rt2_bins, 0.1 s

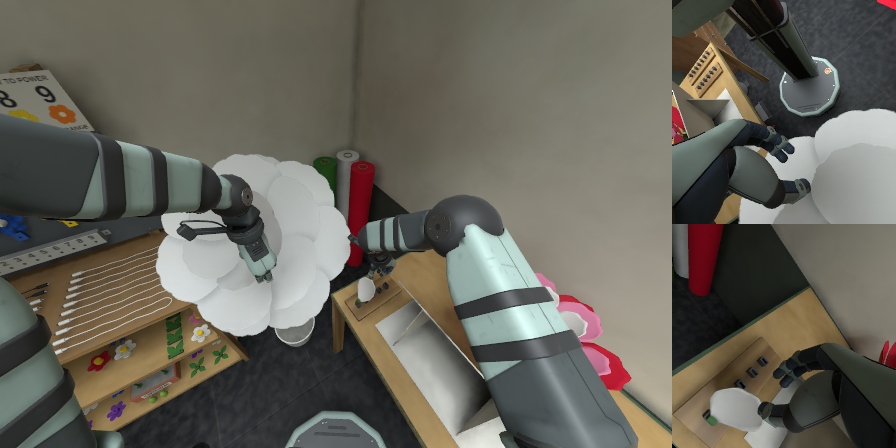R 546 -116 185, -17 23 -96, 56 -78 -29, 28, tips 13 18 104, 20 60 105, 5 59 105, -9 34 55. L 421 195 397, 39 32 -86, 62 60 51, 31, tips 13 -18 104, 20 -61 106, 5 -61 105, -8 -34 55. Base. Camera 136 3 825, 71 2 -71, 3 -100 0

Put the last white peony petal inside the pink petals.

0 126 130 121 128 128 128 189 128 129 128 128 127 128 128 127 128 128 128 128 128 128 128 128 128 128 156 128 128 128 128 128 128 128 128 128 128 128 128 128 128 128
